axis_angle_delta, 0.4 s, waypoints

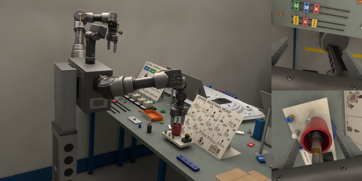R 542 -339 113, 0 0 -100, 100 7 0, 75. L 389 419 462, 0 0 -100, 0 -100 0, 110. Base. Camera -649 -1840 961, 47 82 -32, 88 -47 7

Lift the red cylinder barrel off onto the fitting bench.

right position: 0.0 0.0 -0.4; rotation: 0.17 -0.28 0.95 0.4; gripper: 5.3
left position: 0.0 0.0 0.0
base: 0.0 0.0 0.0
